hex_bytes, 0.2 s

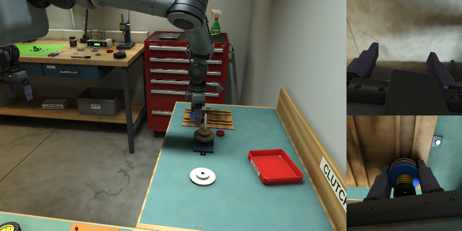R 96 500 951, 0 100 0, 11 0 -99, 49. L -734 489 1150, 0 100 0, 95 0 -30, 94. Base. Camera 522, 0 46 89, 100 0 0

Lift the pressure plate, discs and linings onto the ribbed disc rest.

7FF7FE826800800800487800800800800800800000800800800
